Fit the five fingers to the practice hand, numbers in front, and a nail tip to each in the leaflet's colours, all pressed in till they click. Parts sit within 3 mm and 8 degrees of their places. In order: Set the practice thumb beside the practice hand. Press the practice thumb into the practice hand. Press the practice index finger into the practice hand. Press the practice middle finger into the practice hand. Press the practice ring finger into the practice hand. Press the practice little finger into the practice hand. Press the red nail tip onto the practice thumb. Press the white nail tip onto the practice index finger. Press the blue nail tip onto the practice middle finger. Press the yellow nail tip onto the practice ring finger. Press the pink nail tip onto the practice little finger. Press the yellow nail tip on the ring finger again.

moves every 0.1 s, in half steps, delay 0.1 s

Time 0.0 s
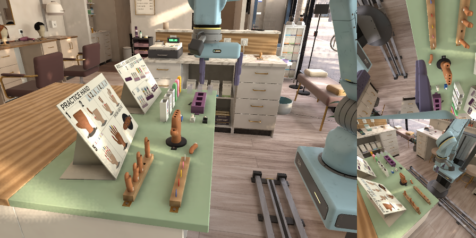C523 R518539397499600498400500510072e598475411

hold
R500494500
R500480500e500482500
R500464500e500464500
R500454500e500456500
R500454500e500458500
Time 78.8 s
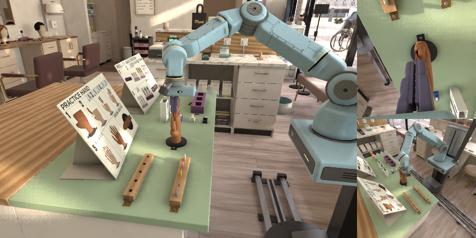C523 R497584461499600491401500515001e568504495

hold
hold
R499502498
R499504498
R500508500
R501508502
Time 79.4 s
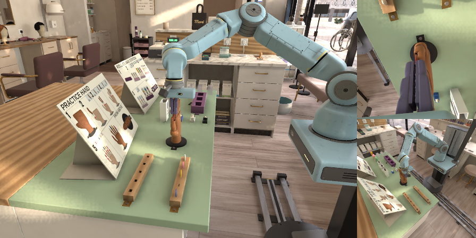C523 R497586461499600491401500515001e568505495

R500506500
R499506498
R499508498
R500510500
R500514500
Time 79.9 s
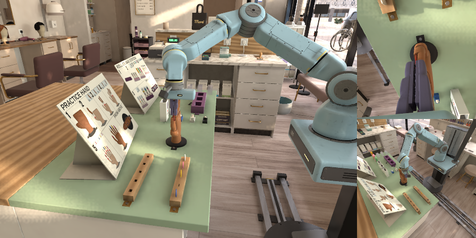C523 R497587461499600491401500515001e567505495

R500516500
hold
hold
R500500500
R500496500
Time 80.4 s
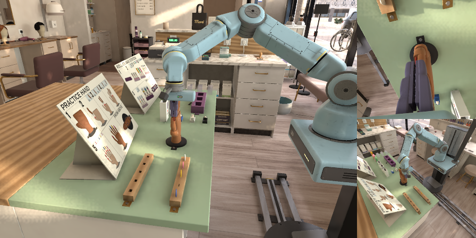C523 R497588461499600491401500514001e567506495

hold
hold
R500498500
R500500500500500500510
R500500500500500500509
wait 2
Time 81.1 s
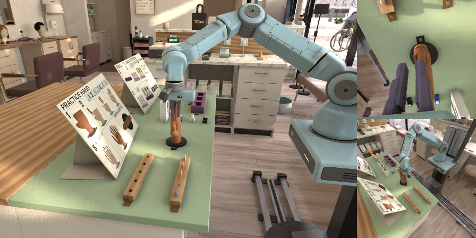C523 R497588461499600491401500515015e567506495

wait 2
R497498499
R496492500
R496480500
R499468498
R508460485496500502500e513482505
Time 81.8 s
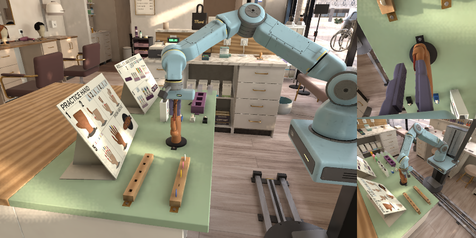C523 R497586461499600491401500515015e567505495

R518462469490500503500
R531488454483500502500
R538522441477500503500
R534556443470500503500
R528580453465500506500e494568556
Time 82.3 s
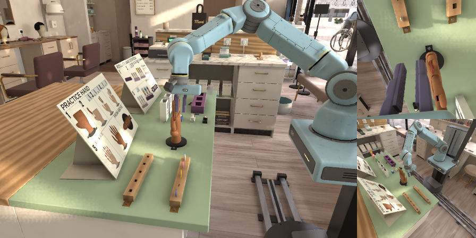C523 R503581451497598480401500515015e571502498

R519592462467500505500e491586558
R513592471470500503500e487590546
R505574479481500503500e486570525
R502552486e487544509
R500526491e491520500
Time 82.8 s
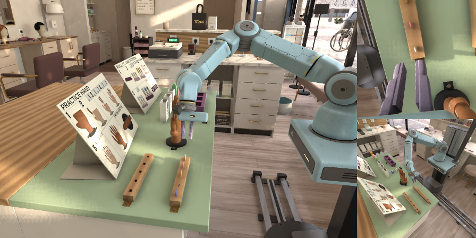C523 R507605441493589455401500515015e568524510

Re497506499
hold
hold
R500514496
R499530489
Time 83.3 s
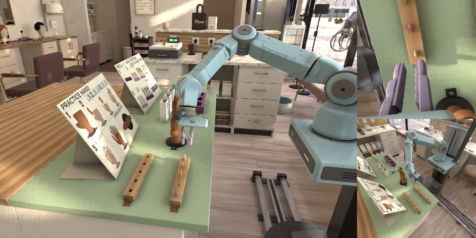C523 R507607441493589455401500515015e567524510

R497542486
R499542485
R501532488
R502518495
R504508498
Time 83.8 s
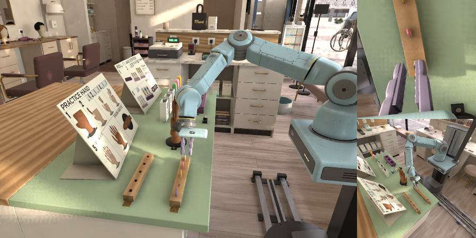C523 R507616437493589455401500515015e563529507

R505504497
hold
hold
R500500500499500498485
hold
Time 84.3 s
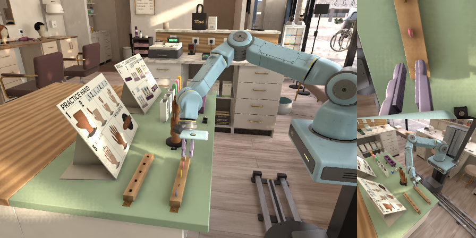C523 R508617437493589455401500515015e563530507

hold
hold
hold
hold
R500494500
